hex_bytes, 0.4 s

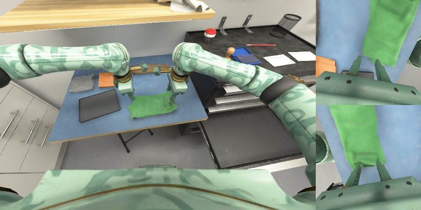R 62 405 319, -14 99 8, -18 -11 98, 45. L -124 404 318, 5 99 11, 17 10 -98, 39. Base. Head 0 58. Camera 1301, 0 85 53, 100 0 0

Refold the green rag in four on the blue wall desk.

78B8B38DF8967A581297083D7709327267BC7F7A44800800800800800
